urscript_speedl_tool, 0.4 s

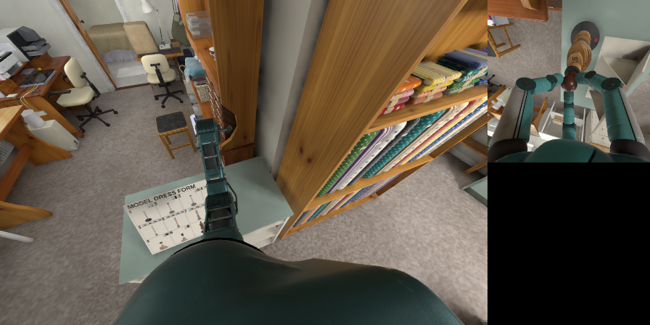R -169 580 534, -21 97 15, -8 13 -99, 24, tips 0 -19 152, 18 10 152, -18 10 152. Base. Head -24 52. Camera 1682, 0 79 61, 100 0 0

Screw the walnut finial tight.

speedl(in_tool([0.001, 0.001, 0.001, 0.21, 0.13, 0.95]), a=5)
rq_move(242)
set_thumb([0.000, 0.000, 0.000])
set_index([0.000, 0.000, 0.000])
set_middle([0.000, 0.000, 0.000])
set_base([0.000, 0.000, 0.000])
set_head([0.00, 0.00])
